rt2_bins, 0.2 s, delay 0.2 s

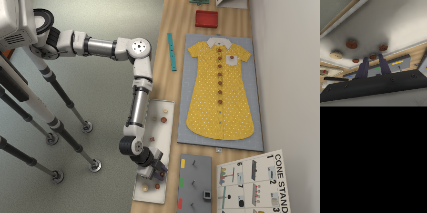R 518 -561 21, 38 -38 -84, 69 72 -1, 30. Base. Camera 438 -766 984, 16 46 -88, 94 -33 0

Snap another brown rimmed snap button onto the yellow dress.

0 128 128 128 128 128 128 255 128 128 128
